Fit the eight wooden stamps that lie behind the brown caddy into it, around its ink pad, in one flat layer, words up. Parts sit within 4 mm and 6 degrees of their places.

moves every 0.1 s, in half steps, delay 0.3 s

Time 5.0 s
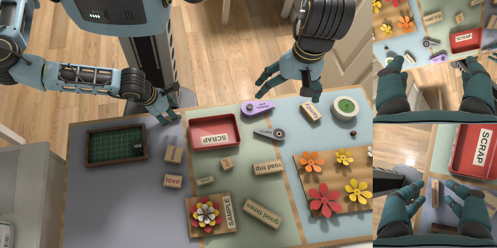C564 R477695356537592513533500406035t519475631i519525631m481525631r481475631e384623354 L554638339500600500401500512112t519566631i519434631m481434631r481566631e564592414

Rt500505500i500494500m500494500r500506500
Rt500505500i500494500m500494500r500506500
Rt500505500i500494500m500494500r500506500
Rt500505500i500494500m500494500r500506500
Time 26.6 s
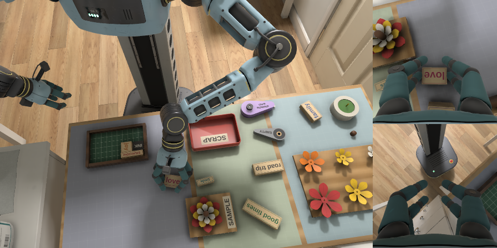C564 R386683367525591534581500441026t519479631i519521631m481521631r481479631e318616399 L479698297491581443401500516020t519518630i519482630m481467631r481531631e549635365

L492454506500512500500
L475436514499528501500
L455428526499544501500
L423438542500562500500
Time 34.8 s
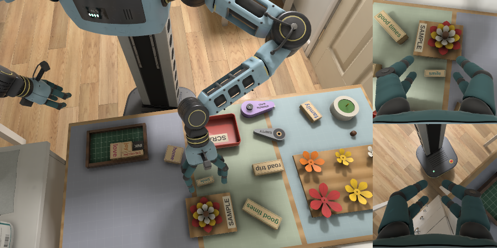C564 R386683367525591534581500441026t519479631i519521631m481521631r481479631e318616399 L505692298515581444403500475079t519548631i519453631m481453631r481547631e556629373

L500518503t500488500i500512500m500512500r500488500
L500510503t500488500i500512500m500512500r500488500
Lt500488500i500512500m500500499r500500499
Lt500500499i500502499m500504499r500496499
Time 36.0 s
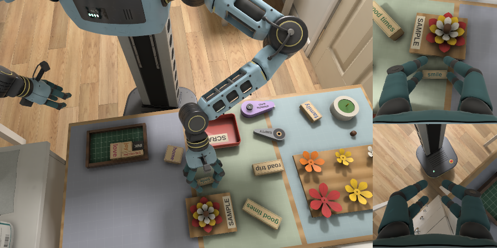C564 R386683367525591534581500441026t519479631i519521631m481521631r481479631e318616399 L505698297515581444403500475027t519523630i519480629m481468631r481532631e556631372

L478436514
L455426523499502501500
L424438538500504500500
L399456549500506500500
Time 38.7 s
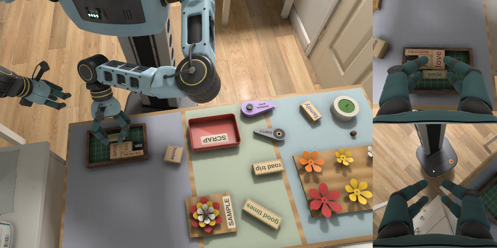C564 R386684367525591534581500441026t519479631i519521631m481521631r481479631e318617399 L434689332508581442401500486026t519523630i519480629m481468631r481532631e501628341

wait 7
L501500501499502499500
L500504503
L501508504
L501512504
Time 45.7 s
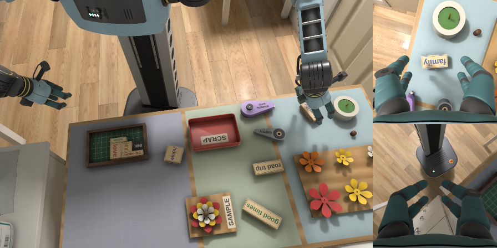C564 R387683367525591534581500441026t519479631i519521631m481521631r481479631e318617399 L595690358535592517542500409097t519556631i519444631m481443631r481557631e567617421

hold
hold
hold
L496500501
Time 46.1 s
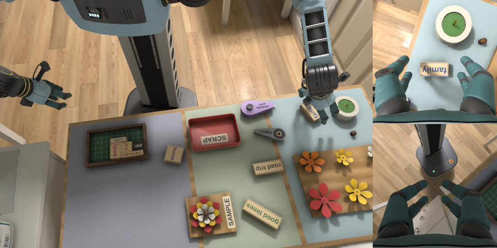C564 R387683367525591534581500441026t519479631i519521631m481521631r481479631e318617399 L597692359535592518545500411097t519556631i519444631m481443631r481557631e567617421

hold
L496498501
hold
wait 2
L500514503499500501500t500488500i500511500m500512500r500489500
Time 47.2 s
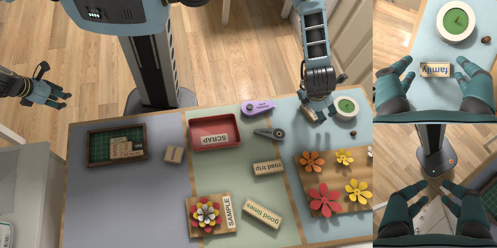C564 R387683367525591534581500441026t519479631i519521631m481521631r481479631e318617399 L597696359535592518545500411076t519545631i519453631m481453631r481547631e567617420

Lt500488500i500511500m500499500r500501500
Lt500495500i500511500
Lt500495500i500505500
Li500505500
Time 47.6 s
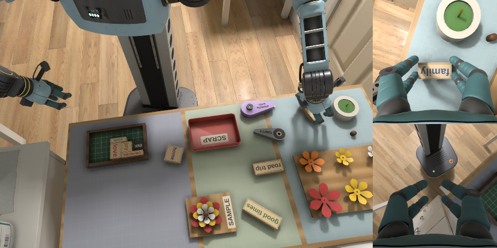C564 R387683367525591534581500441026t519479631i519521631m481521631r481479631e318617399 L597699359535592517545500411051t519532631i519464631m481458631r481542631e567617419

Lt500496499i500503499m500505500r500496500
Lt500494499i500509498m500510500r500490500
Lt500494498i500509497m500512499r500488499
Lt500493499i500510498m500513499r500487499
hold
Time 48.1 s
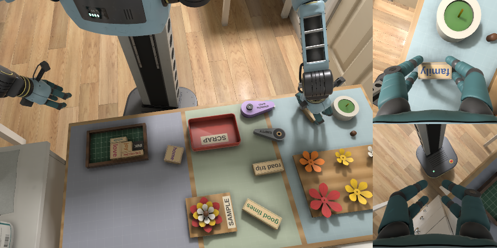C564 R387683367525591534581500441026t519479631i519521631m481521631r481479631e318617399 L597699359535592517545500411038t519526631i519472631m481458631r481543631e567617419

L499496501
L497478503i500501500
L492456503e496504521
L472436498499502499500
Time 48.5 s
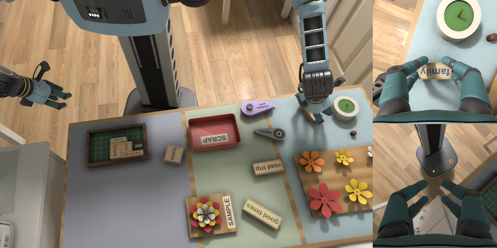C564 R387683367525591534581500441026t519479631i519521631m481521631r481479631e318617399 L597699359535592517545500411021t519519630i519482629m481459631r481542631e567617419

L448426491499504499500
L414438485501506499500
L384456479501508499500
L363478475503508500500e505502469
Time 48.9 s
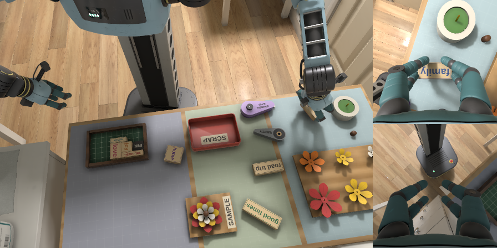C564 R387683367525591534581500441026t519479631i519521631m481521631r481479631e318617399 L594691359535592516544499410020t519518630i519482629m481459631r481542631e567617423

L355490473501508501500e508504452
L353498473501508501500e508506435
L353500473
L351500475500506500500
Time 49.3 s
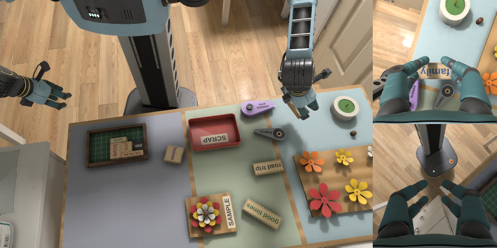C564 R387683367525591534581500441026t519479631i519521631m481521631r481479631e318617399 L574684355537592515540499408020t519518630i519482629m481459631r481542631e567617419

L351500475500508500500
L351500475501508501500
L351500475501508501500
L351500475500508503500
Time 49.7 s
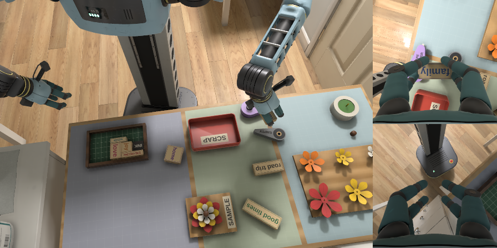C564 R387683367525591534581500441026t519479631i519521631m481521631r481479631e318617399 L549684350538592514536499407020t519518630i519482629m481459631r481542631e568617403

L351500475500508503500e440498358
L351500475500508503500e426494361
L353498473500508500500
L353500473500506500500
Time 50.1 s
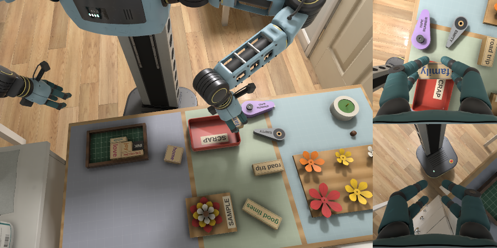C564 R387683367525591534581500441026t519479631i519521631m481521631r481479631e318617399 L523684345539591512531499405020t519518630i519482629m481459631r481542631e561617379

L351500475501506501500
L350500476500508503500
L350500476500508503500e366498417
L350500476500508503500e361490431
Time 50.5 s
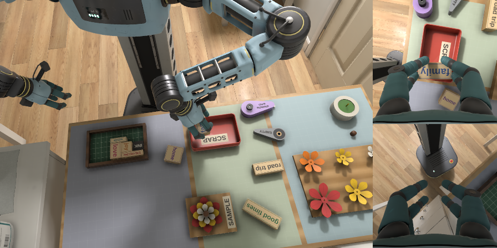C564 R386683367525591534581500441026t519479631i519521631m481521631r481479631e318617399 L497684340540591511527499404020t519518630i519482629m481459631r481542631e543618356

L351500475499508501500e355490445
L353500473499508501500
L354500475499508501500e355496476
L353500476499508501500e350490490
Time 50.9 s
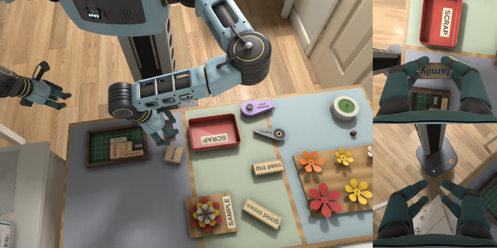C564 R386683367525591534581500441026t519479631i519521631m481521631r481479631e318616399 L471684335540591509522500403020t519518630i519482629m481459631r481542631e519617343

L354502475497508503500e344494505
L367510479497508503500
L387516482
L419528488499506501500
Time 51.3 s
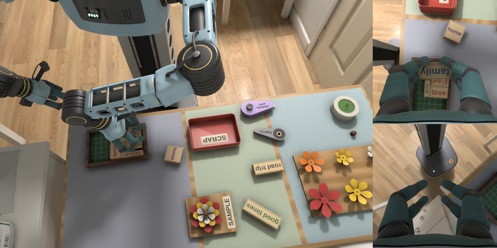C564 R386684367525591534581500441026t519479631i519521631m481521631r481479631e318616399 L445684330542591508518500402020t519518630i519482629m481459631r481542631e492616340

L449534492
L475528497
L490514499497502503500
hold
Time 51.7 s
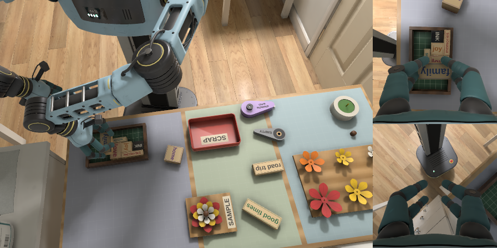C564 R386684367525591534581500441026t519479631i519521631m481521631r481479631e318616399 L427687327542591506514500401020t519518630i519482629m481459631r481542631e474620345

hold
hold
hold
hold
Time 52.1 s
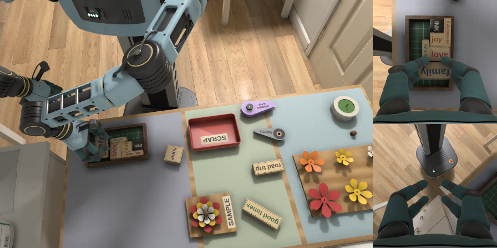C564 R386683367525591534581500441026t519479631i519521631m481521631r481479631e318616399 L424690326541591505513500401020t519518630i519482629m481459631r481542631e473621346

L504500504
hold
hold
L504498501
hold
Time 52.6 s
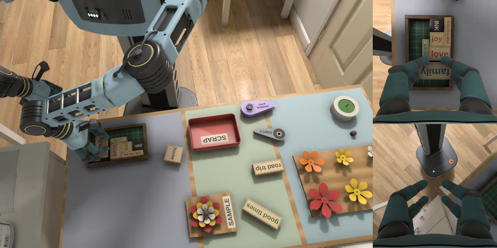C564 R386684367525591534581500441026t519479631i519521631m481521631r481479631e318616399 L424690327541591505513499401020t519518630i519482629m481459631r481542631e473621345

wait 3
L500500500501500501500
L499504499503500503500
L500508500
L501510501
L503510503
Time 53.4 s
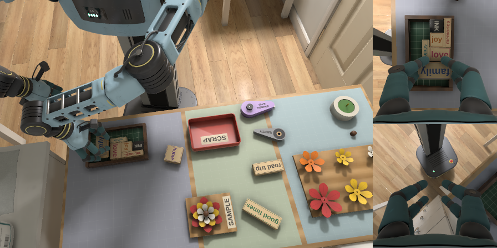C564 R386684367525591534581500441026t519479631i519521631m481521631r481479631e318616399 L424690326540591506513500401020t519518630i519482629m481459631r481542631e473621345

L506508503
L509508503
L507510501
L504512501
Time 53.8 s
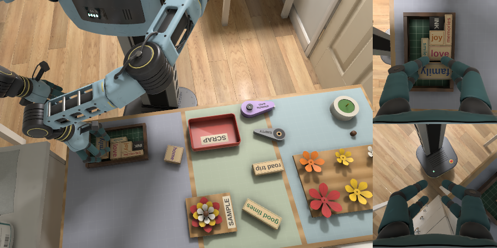C564 R386684367525591534581500441026t519479631i519521631m481521631r481479631e318616399 L424692326540591506513501401020t519518630i519482629m481459631r481542631e473622346

L503512500
L503512500
L504510499
L504508499
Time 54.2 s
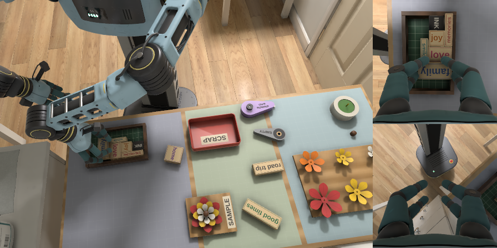C564 R386684367525591534581500441026t519479631i519521631m481521631r481479631e318616399 L425694326540591506513501401020t519518630i519482629m481459631r481542631e473623346

hold
L503500500
hold
hold
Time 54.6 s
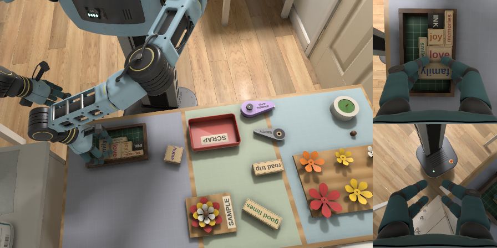C564 R386684367525591534581500441026t519479631i519521631m481521631r481479631e318616399 L425696326540591506513501401020t519518630i519482629m481459631r481541631e473624346

Lt500501500i500499500m500512499
Lt500510502i500490502m500506500r500494500
Lt500522502i500477503m500498500r500502500
Lt500527501i500472502m500493500r500506500
Lt500521500i500477501m500493500r500507500
Lm500494499
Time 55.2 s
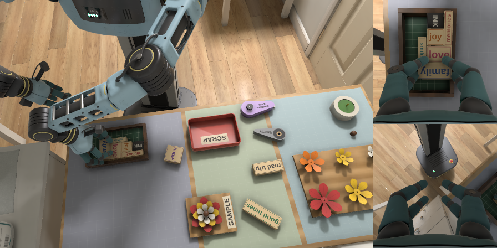C564 R386684367525591534581500441026t519479631i519521631m481521631r481479631e318616399 L425696326540591506513501401036t519527631i519475631m481458631r481542631e473624346

Lm500497500r500503500
Lr500501500
hold
hold
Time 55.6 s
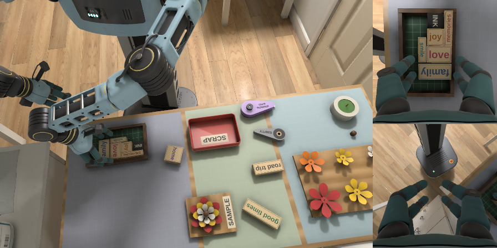C564 R386684367525591534581500441026t519479631i519521631m481521631r481479631e318616399 L425696326540591506513501401079t519548631i519453632m481452631r481548631e473624346

L501476501t500510500i500490500m500491500r500509500
L504456501t500517500i500482500m500483500r500517500
L520448500499504501500t500516500
L541458498500508500500
L571470494500518500500i500496499
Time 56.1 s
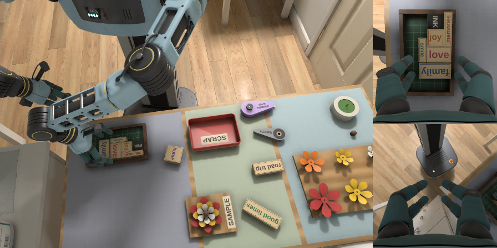C564 R386684367525591534581500441026t519479631i519521631m481521631r481479631e318616399 L425693325540592506513501401095t519556632i519445632m481445632r481555632e474622345

L597480489500526500500
L623490486500536500500
L640494483500544500500
L650498481501548499500
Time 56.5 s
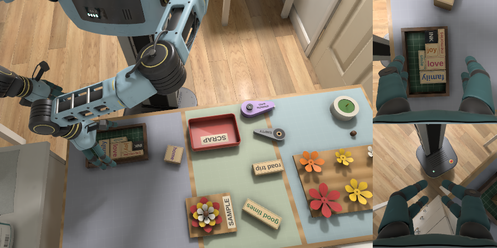C564 R386684367525591534581500441026t519479631i519521631m481521631r481479631e318616399 L436687324540592502504500400112t519565631i519434631m481434631r481565631e486617341

L650500481501550499500
L650500481501550499500
L650500481501550499500
L651500483501550499500
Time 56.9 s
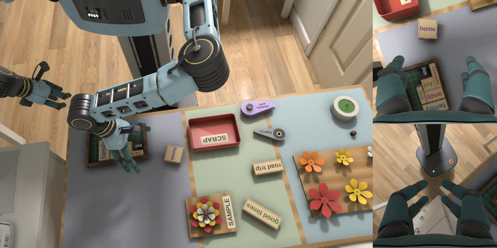C564 R386683367525591534581500441026t519479631i519521631m481521631r481479631e318616399 L460686320538592490476500403112t519565632i519434631m481434631r481565631e511612341

L651500483500550500500
L648500483500548500500
L648500483500548500500e620500606
L647498481500548497500
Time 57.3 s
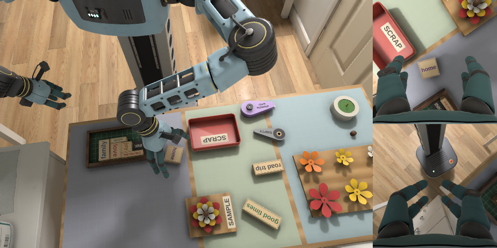C564 R386683367525591534581500441026t519479631i519521631m481521631r481479631e318616399 L487686316533592479447500415112t519565632i519434631m481434631r481565631e536609351

L645498483499550499500
L644500484499550499500
L647500484499550499500
L647500484500550497500
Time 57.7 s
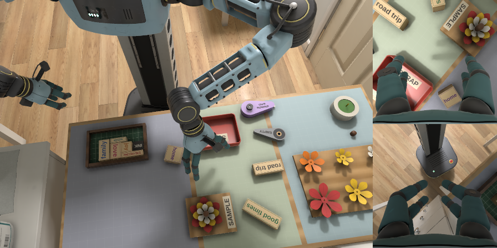C564 R386683367525591534581500441026t519479631i519521631m481521631r481479631e318616399 L512686312525592471424500435112t519565632i519434631m481434631r481565631e557610371

L644502484500548497500
L629508486499546499500
L609516489499542499500
L576526493499534499500
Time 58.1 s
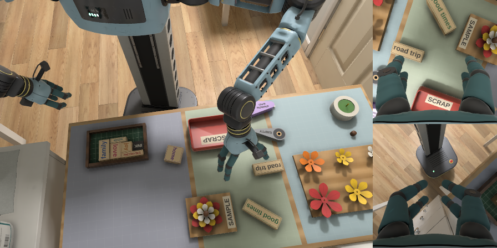C564 R387683367525591534581500441026t519479631i519521631m481521631r481479631e318616399 L538686308515592465408500460112t519565632i519434631m481434631r481565631e566616392

L548530497499524499500
L523524500
hold
hold
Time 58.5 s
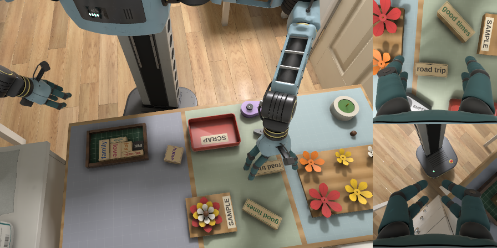C564 R387683367525591534581500441026t519479631i519521631m481521631r481479631e318616399 L554691306506592462402499481112t519565632i519434631m481434631r481565631e567618399

L499498501
hold
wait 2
L496498501500502500500
hold
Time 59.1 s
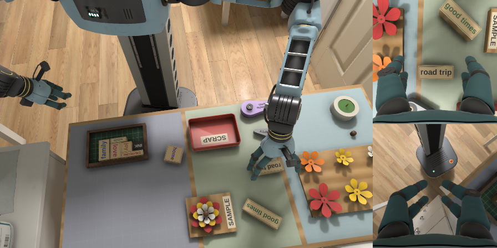C564 R387683367525591534581500441026t519479631i519521631m481521631r481479631e318616399 L555692306506592462401500483112t519565632i519434631m481434631r481565631e567618399

L496498501
hold
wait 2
L497512500t500489500i500512500m500512500r500489500
L496526501500498497500
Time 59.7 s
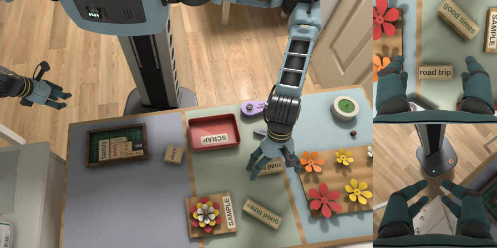C564 R387683367525591534581500441026t519479631i519521631m481521631r481479631e318616399 L554692306506592462401500484112t519565632i519434631m481434631r481565631e567618398

L496532501t500490500i500511500r500489500
L497528503t500491499i500510499m500510499r500490499
L499518501t500490499i500511499m500510499r500490499
Lt500490500i500511500m500511500r500490500
L500504503t500489500i500512500m500498500r500502500
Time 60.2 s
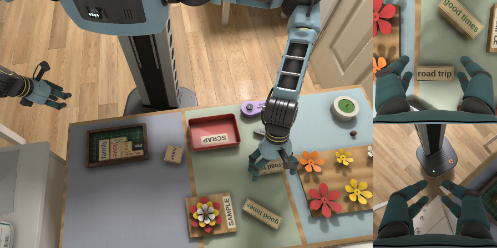C564 R387683367525591534581500441026t519479631i519521631m481521631r481479631e318616399 L554697306507592462401501483092t519554632i519446631m481446632r481554632e567618396

Lt500488500i500512500
Lt500499500i500503500m500506501r500494501
Lt500497499i500508499m500516500r500484500
Lt500496499i500509499m500520500r500480500
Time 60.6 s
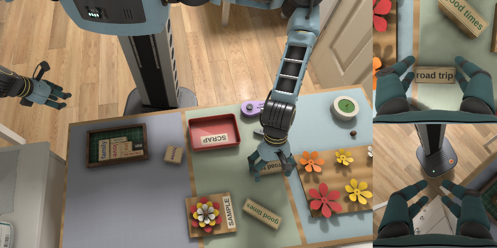C564 R387683367525591534581500441026t519479631i519521631m481521631r481479631e318616399 L554699306507592462401501483067t519542631i519458631m481448631r481552631e567618395

Li500510499
hold
Li500503500
hold
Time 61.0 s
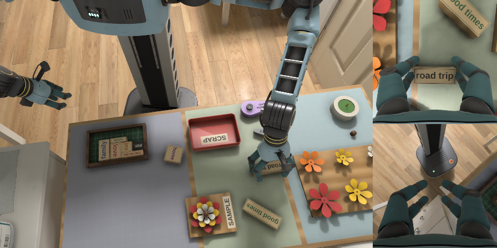C564 R387683367525591534581500441026t519479631i519521631m481521631r481479631e318616399 L554699306507592462401501483053t519536631i519467630m481450631r481550631e567618395

hold
hold
L496476504499502501500
L490454504
L472434509499502501500
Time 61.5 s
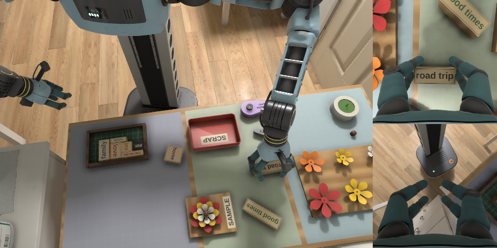C564 R387683367525591534581500441026t519479631i519521631m481521631r481479631e318616399 L554699306507592462401501483046t519534630i519472630m481450631r481550631e567618395

L451428513
L418438521
L390456527
L372476531
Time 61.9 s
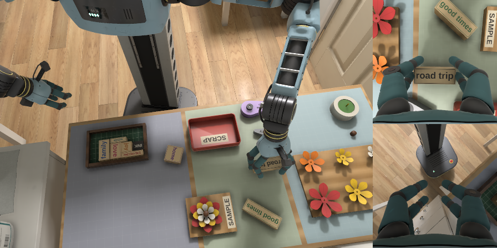C564 R387683367525591534581500441026t519479631i519521631m481521631r481479631e318616399 L550689307506592461401500484046t519534630i519472630m481450631r481550631e567618399

L363490534500502500500
L360496534
L362498536
L362500536
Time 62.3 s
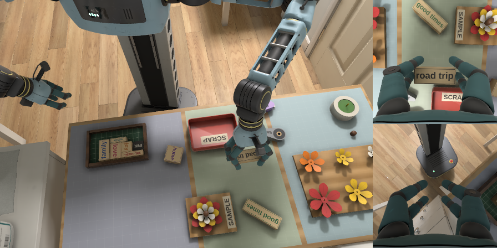C564 R387683367525591534581500441026t519479631i519521631m481521631r481479631e318616399 L529684312507592461401500484046t519534630i519472630m481450631r481550631e567617396

L362500536
L363500534501502501500e448482393
L363500534e434480385
L365498536e419482385
